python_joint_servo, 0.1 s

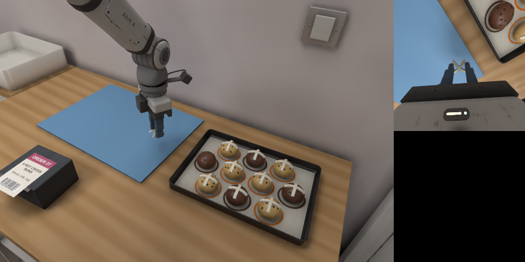R joints -1 43 94 0 44 32, 640 13 86, -1 0 -100, -50 -86 1, 26. Torso joints 556. Base. Camera 182 -363 558, 68 37 -63, 50 -86 4
arm.servo_j([-0.024, 0.751, 1.637, -0.004, 0.759, 0.556])
arm.gripper.move(0.026)
torso.move(0.556)
base.move(0.000, 0.000, 0.000)

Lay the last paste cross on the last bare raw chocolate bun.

arm.servo_j([0.074, 0.777, 1.582, -0.005, 0.788, 0.545])
arm.gripper.move(0.024)
